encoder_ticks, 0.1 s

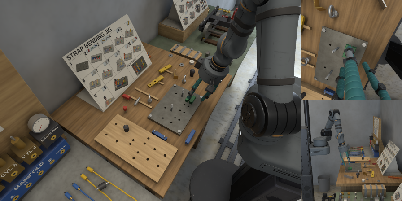R joints -60 124 33 134 68 14 -96, 329 -121 80, 25 -5 -97, -65 -75 -13, 62. Torso joints 864. Base. Camera 298 487 741, 25 -58 -77, -93 -37 -2
1360,3463,2419,3577,2820,2208,955,62,864,0,0,2048

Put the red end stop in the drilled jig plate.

1314,3477,2428,3541,2709,2213,1090,57,864,0,0,2048
